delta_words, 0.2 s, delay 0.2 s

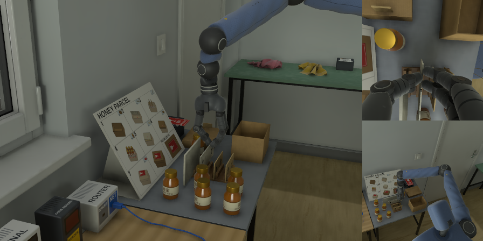R 119 558 1364, 8 100 -2, 94 -9 -33, 0, tips 0 -11 176, 15 9 178, -15 9 178. Base. Camera 661, 1 33 94, 100 -2 0

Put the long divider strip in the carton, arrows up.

R right 14 up 84 away 13 cw 1 open 1t500513494i500489496m500490495 B500500500
